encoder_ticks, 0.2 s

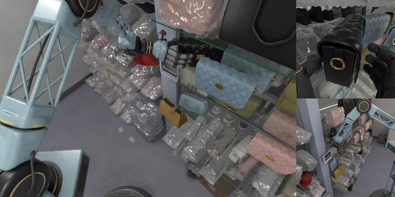R joints 26 54 5 96 77 -71 59, 696 -532 603, -3 -97 -24, -100 4 -1, 100, tips 0 -63 176, 30 61 178, 0 61 178, -30 61 178. Torso joints 886. Camera -61 -403 1241, 60 9 -80, -1 -99 -12
2343,2665,2106,3140,2925,1241,2722,100,0,-63,176,30,61,178,0,61,178,-30,61,178,886

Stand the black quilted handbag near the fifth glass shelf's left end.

2354,2665,2099,3134,2913,1256,2719,100,0,-63,176,30,61,178,0,61,178,-30,61,178,886
